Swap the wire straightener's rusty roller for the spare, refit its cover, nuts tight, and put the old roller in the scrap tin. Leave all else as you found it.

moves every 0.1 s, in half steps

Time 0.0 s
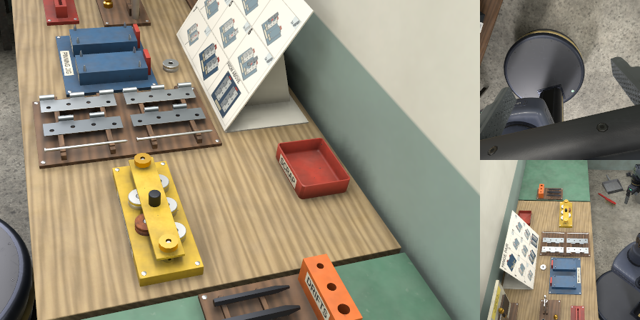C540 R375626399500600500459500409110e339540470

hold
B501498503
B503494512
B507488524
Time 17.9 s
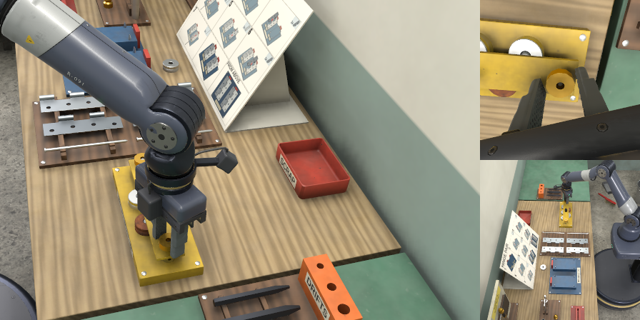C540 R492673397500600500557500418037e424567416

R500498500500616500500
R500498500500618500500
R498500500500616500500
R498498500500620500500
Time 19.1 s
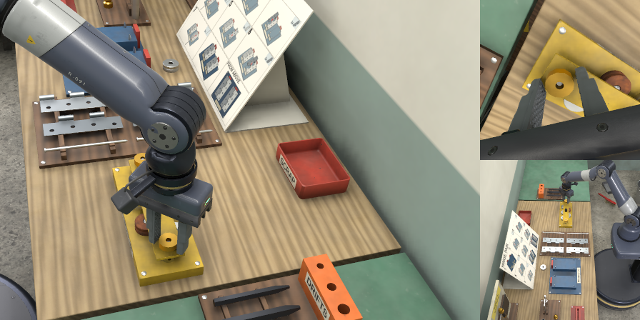C540 R492673397500600500414500550037e424567416

R498498498500620498500
R498498500500618498500
R498498500500618500500
R498498500500608500463
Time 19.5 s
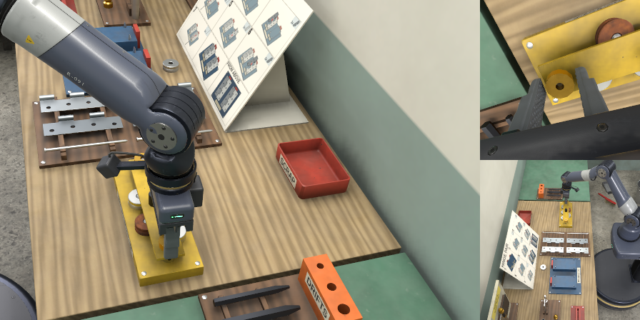C540 R492673397500600500485500599037e424567415

R500498500500568500500
R500500500500524500500
hold
hold
hold
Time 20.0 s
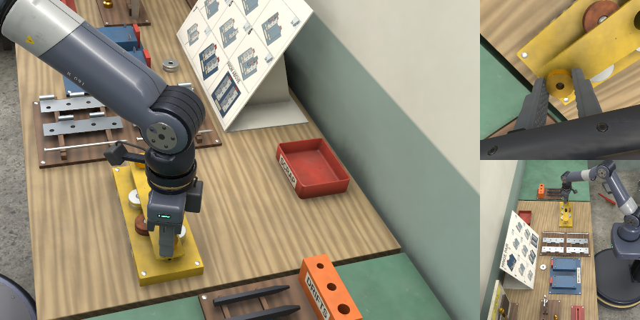C540 R492672397500600500505500600029e424567415

R498500500500450500500
R498500500500400500500
R498500500500382500500
R498500500500382500500
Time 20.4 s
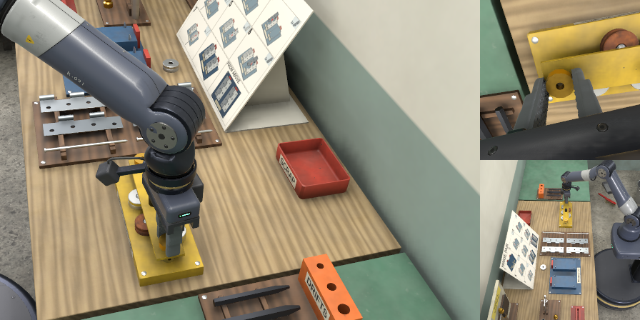C540 R492672397500600500448500585029e424567416

R498500500500384500500
R498500500500384500500
R498500500500380500500
R498500500500380500500
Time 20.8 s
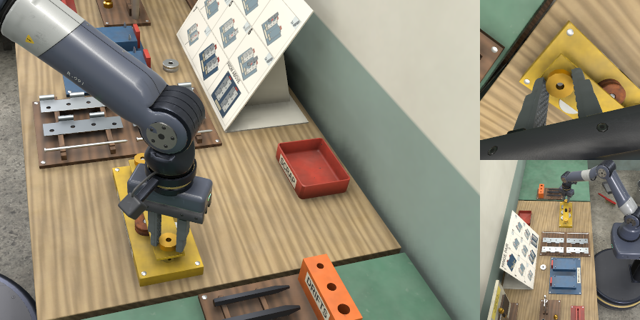C540 R492672397500600500401500512029e424567416

R498500500500384500500
R498500500500384500500
R498500500500382500500
R498500500500382500500
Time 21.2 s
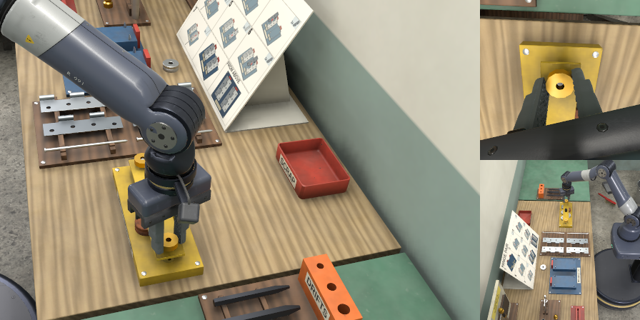C540 R492672397500600500428500430029e424567415

R498500500500380500500
R498500500500384500500
R498500500500384500500
R498500500500382500500
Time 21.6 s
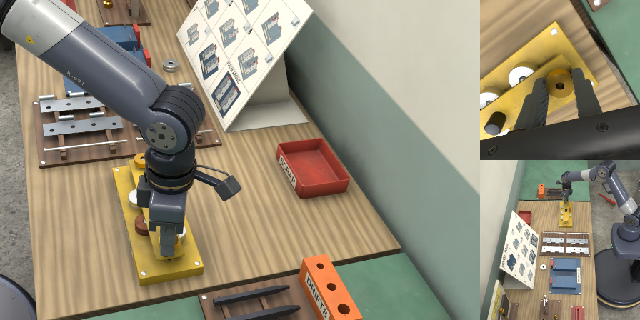C540 R492672397500600500510500401029e424567415

R498500500500382500500
R498500500500382500500
R498500500500380500500
R498500500500384500500
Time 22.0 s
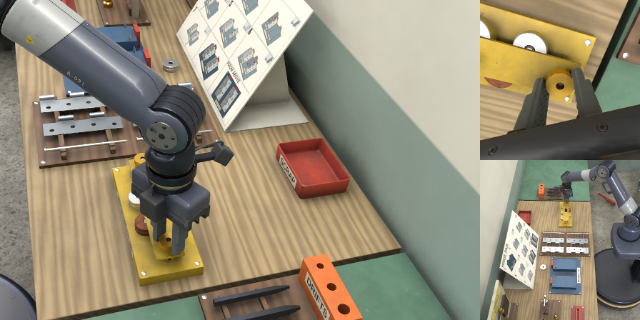C540 R492672397500600500584500446029e424567415

R498500500500382500500
R498500500500380500500
R498500500500380500500
R498500500500382500500
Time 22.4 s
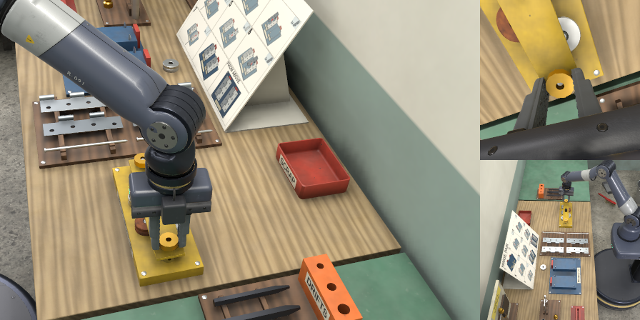C540 R492672397500600500594500533029e424567416

R498500500500382500500
R498500500500392500510
R498500500500434500508
R500498500500478500500
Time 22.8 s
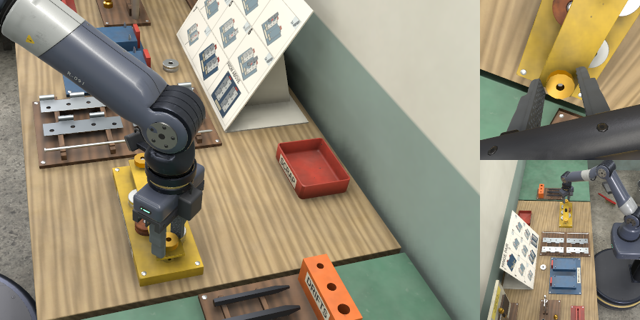C540 R492672397500600500548500588038e424567416

hold
R500498500500508500500
R498498500500550498500
R498498500500594498500
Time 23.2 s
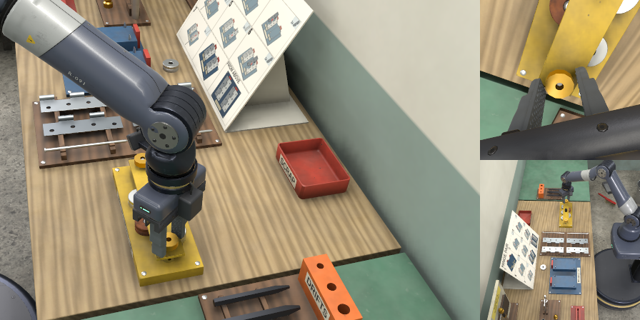C540 R492672397500600500560500580037e424567416

R498498498500614500500
R500500498500618500500
R500500500500618500500
R498498500500618500500
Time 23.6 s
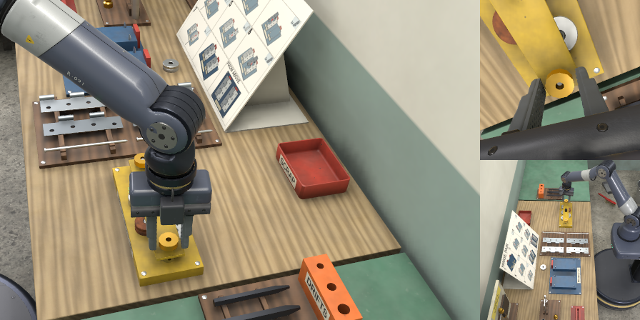C540 R492672397500600500600500505037e424567416

R498498500500620500500
R498498500500620500500
R498498500500618500500
R498498500500618500500
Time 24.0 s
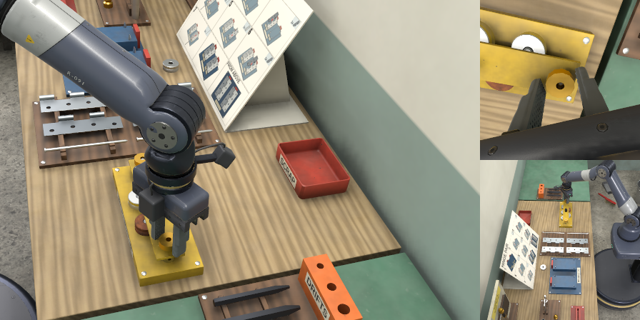C540 R492672397500600500565500424037e424567416

R498500500500618500500
R500500500500618500500
R500498500500616500500
R498498500500616500500
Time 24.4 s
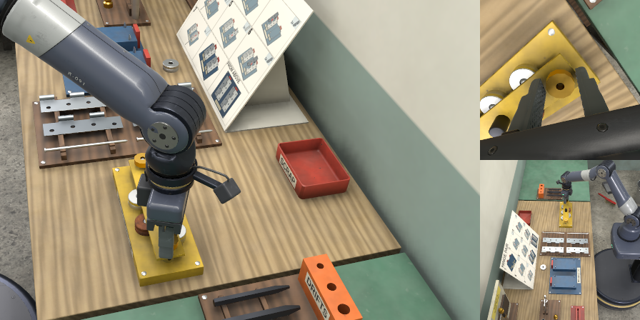C540 R492672397500600500481500402037e424567416

R498498500500618500500
R498498500500618498500
R498498500500618498500
R498498500500616500500
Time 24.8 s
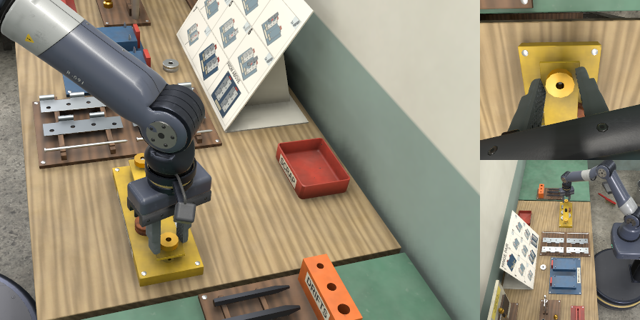C540 R492672397500600500412500453037e424567416

R498500500500618500500
R500500500500618500500
R500498500500618500500
R498498498500620500500
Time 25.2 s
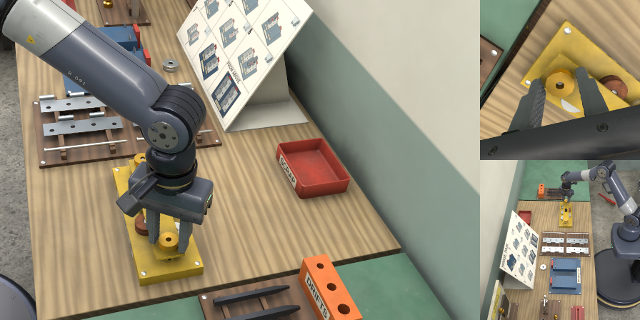C540 R492672397500600500408500540037e424567416

R498498498500618498500
R498498500500616498500
R498500500500616500500
R498500500500610500463
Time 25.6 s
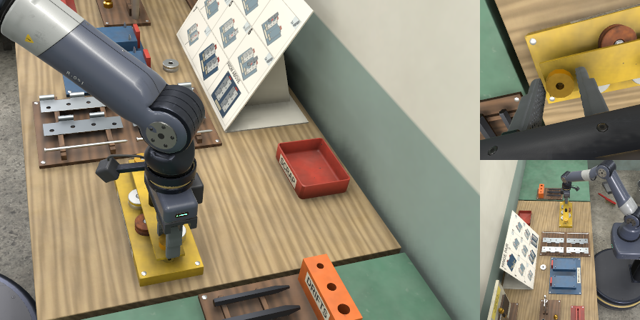C540 R492672397500600500474500597037e424567416

R498498500500568500500
R498498500500524500500
hold
hold
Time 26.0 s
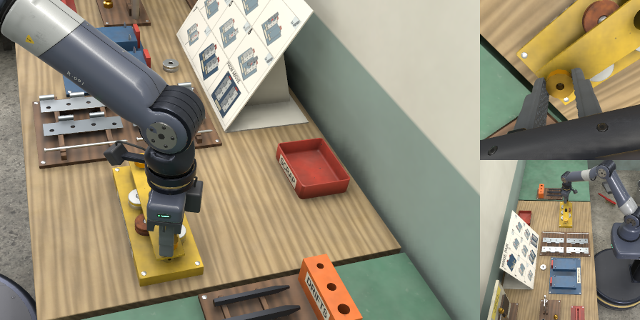C540 R492672397500600500505500600029e424567416

hold
R500498500500448500500
R500498500500398500500
R500498500500384500500
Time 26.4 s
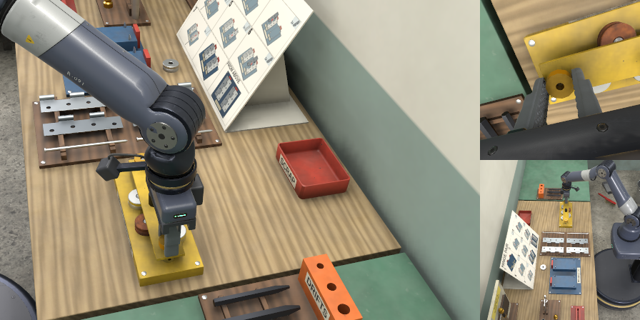C540 R492672397500600500458500591029e424567416

R498498500500384500500
R498498500500382500500
R498498500500382500500
R498498500500382500500
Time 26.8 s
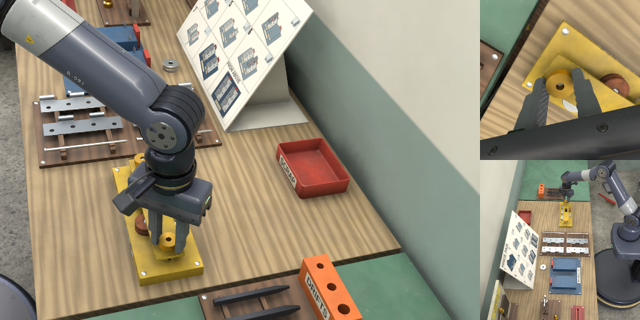C540 R492672397500600500403500523029e424567416

R498498500500382500500
R498498500500382500500
R498498500500382500500
R498498500500384500500
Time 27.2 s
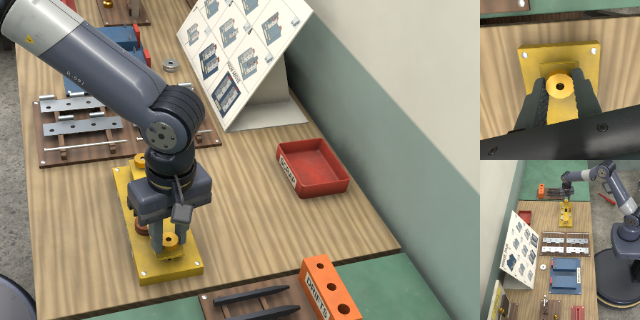C540 R492672397500600500421500439029e424567415

R498498500500382500500
R498498500500380500500
R498498500500380500500
R498498500500382500500
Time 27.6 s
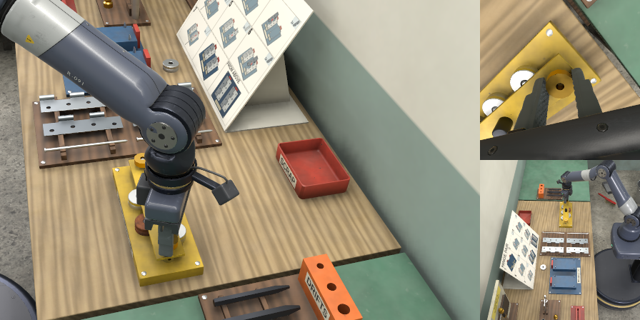C540 R492672397500600500500500400029e424567415

R498498500500382500500
R498498500500384500500
R498498500500382500500
R498498500500380500500
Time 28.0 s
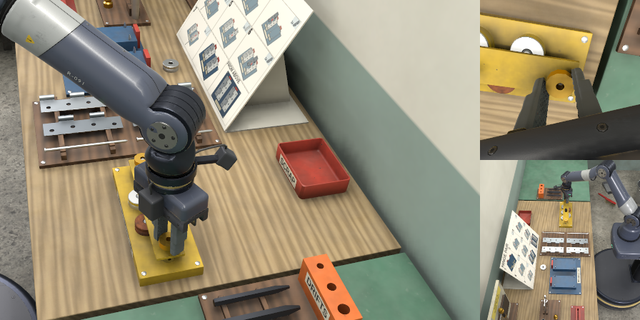C540 R492672397500600500578500437029e424567415

R498498500500380500500
R498498500500382500500
R498498500500384500500
R498498500500380500500
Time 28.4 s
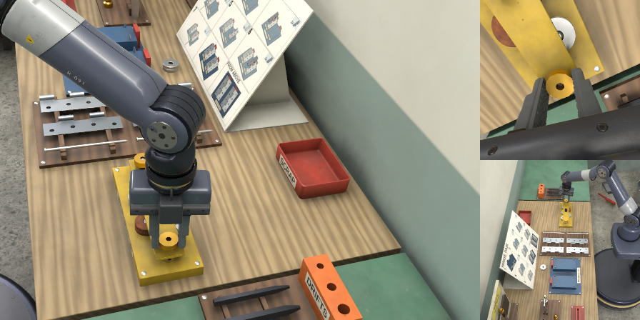C540 R492672397500600500598500522029e424567416

R498498500500382500500
R498498500500382500500
R498498500500392500510
R498498500500434500508
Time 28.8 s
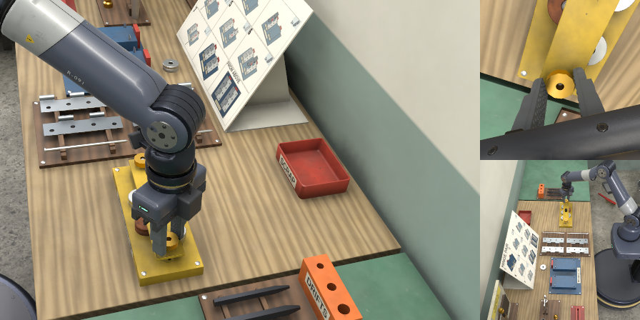C540 R492672397500600500550500586036e424567416

R500498500500476500500
hold
R498498500500508500500
R498498500500546500500
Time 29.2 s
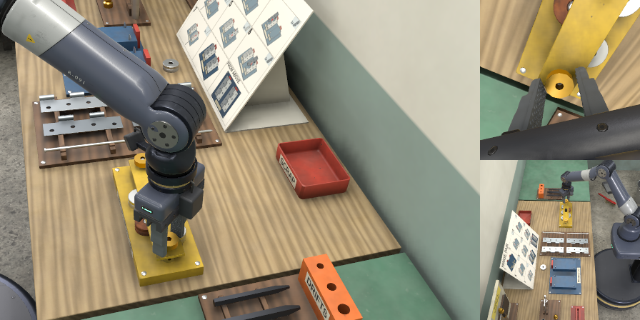C540 R492672397500600500552500585037e424567416

R498498498500586500500
R498500498500604500500
R498500500500610500500
R498498500500608500500
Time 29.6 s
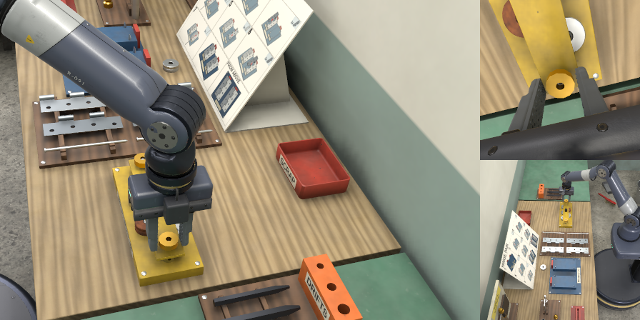C540 R492672397500600501597500523037e424567415

R498498500498606500500
R500498500498610500500
R500500500500608498500
R498500500500606498500
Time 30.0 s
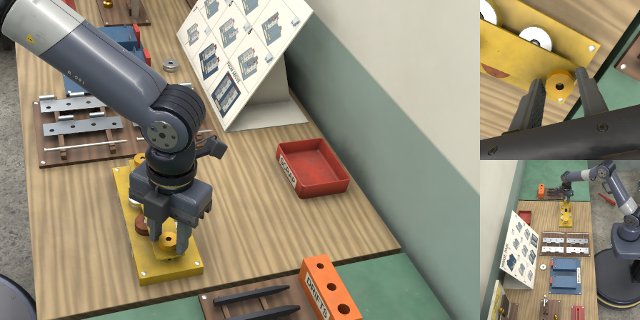C540 R492672397500600500583500444037e424567416

R498498500500608500500
R498498500500606500500
R498498500500608500500
R498498500500608500500
